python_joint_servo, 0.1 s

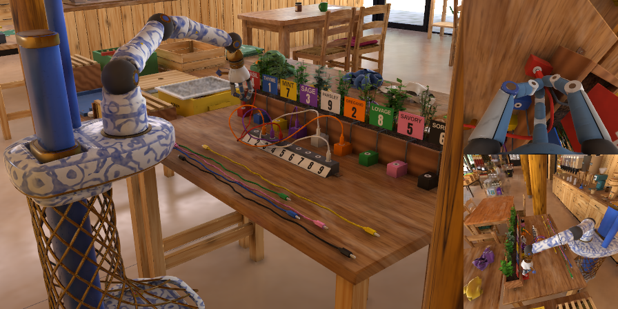R joints -44 69 -51 63 58 56 -7, 682 230 900, 23 9 -97, 97 -2 23, 0, tips 0 -2 142, 8 5 146, -10 3 146. Torso joints 578. Base. Camera -532 -1471 1505, 52 77 -38, 82 -57 -4
arm.servo_j([-0.766, 1.201, -0.893, 1.101, 1.017, 0.978, -0.125])
arm.gripper.move(0.000)
arm.move_thumb(0.000, -0.002, 0.142)
arm.move_index(0.008, 0.005, 0.146)
arm.move_middle(-0.010, 0.003, 0.146)
torso.move(0.578)
base.move(0.000, 0.000, 0.000)

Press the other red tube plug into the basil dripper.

arm.servo_j([-0.757, 1.212, -0.885, 1.091, 1.020, 0.977, -0.126])
arm.gripper.move(0.044)
arm.move_thumb(0.000, 0.022, 0.122)
arm.move_index(-0.027, -0.016, 0.107)
arm.move_middle(0.030, -0.017, 0.106)
